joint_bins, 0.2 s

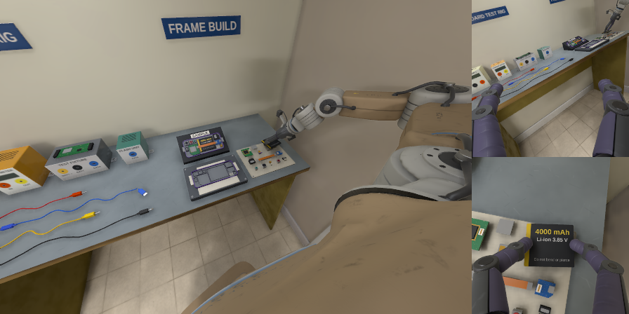R joints 82 86 -94 105 -44 -17 -162, 437 -527 865, 57 -6 -82, -9 -100 0, 51, tips 0 -33 146, 0 35 147. L joints 106 136 -114 94 -58 74 93, 171 482 980, 72 -70 -7, -69 -68 -25, 126, tips 0 75 146, 0 -74 147. Torso joints 460. Base. Head -37 45. Camera 86 -49 1331, 56 -42 -71, -60 -80 0

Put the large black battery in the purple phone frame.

136 122 128 144 114 114 151 73 128 128 128 128 128 128 128 128 127 127 128 128 127 255 128 128 128 128 128 128 129 128 128 128 128 128
